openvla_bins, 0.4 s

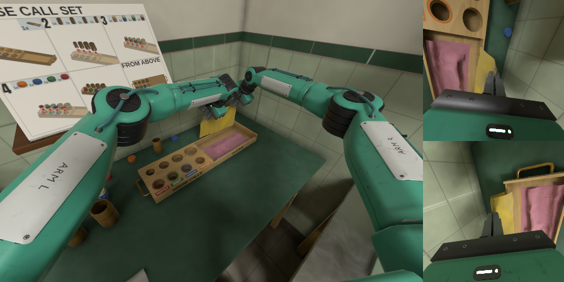R 115 -191 850, -34 38 86, 53 83 -16, 2. L -19 -114 763, -33 39 86, -54 -83 17, 2. Base. Head -8 40. Camera 1415, 0 -76 -65

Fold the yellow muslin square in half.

128 128 128 128 128 128 0 128 128 128 128 128 128 5 128 128 128 128 128
